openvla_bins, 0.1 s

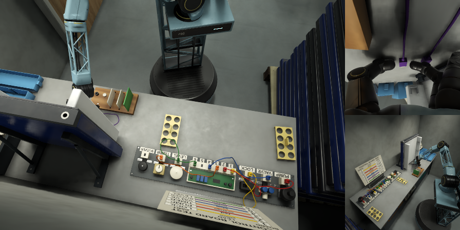R -565 2 1228, -47 44 77, 2 88 -48, 34, tips 0 -30 158, 30 122 159, 0 28 160, -30 125 157. Base. Camera 1140, -3 -37 -93

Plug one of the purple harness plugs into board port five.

128 129 129 128 128 128 57 128 128 128 128 128 128 128 128 128 128 128 128 128 128 128
